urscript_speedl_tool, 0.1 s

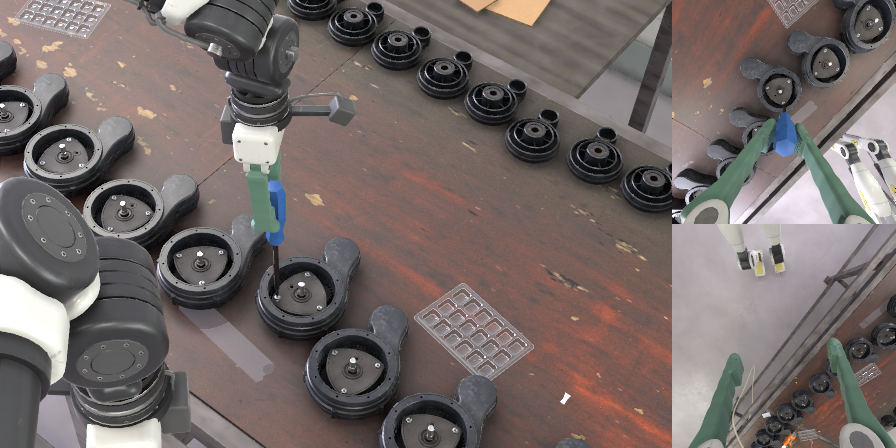R -129 836 416, 0 100 0, -12 0 99, 124. L -51 1041 896, 4 100 -8, -15 -7 -99, 23. Camera 1241, 2 77 64, 100 -3 0

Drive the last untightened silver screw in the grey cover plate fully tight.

speedl(in_tool([0.000, 0.000, 0.000, 0.00, 0.00, 0.00]), a=5) # right
rq_move(0) # right
speedl(in_tool([0.001, 0.009, 0.004, 0.01, 0.00, -1.87]), a=5) # left
rq_move(255) # left
